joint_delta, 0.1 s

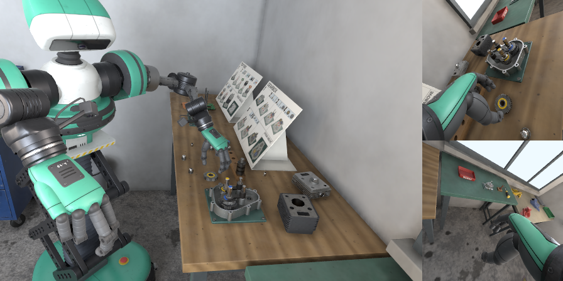R joints 66 48 -26 98 55 -96 20, 577 -299 224, -1 1 -100, 100 8 -1, 58, tips 15 10 125, 24 83 125, 6 84 126, -10 40 66, -22 39 59. L joints 31 77 -30 133 47 -70 55, 448 267 54, 0 0 -100, -100 -3 0, 57, tips 15 -10 124, 23 -83 126, 7 -83 126, -10 -41 66, -21 -39 60. Torso joints 234. Base. Camera 911 -485 574, -49 76 -43, 81 58 10

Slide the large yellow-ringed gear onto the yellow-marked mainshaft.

R500500500500499500500501t500500500i500500500m500500500r500500500l500500500 L484518500505498523506500t500500500i500500500m500500500r500500500l500500500 B500500500
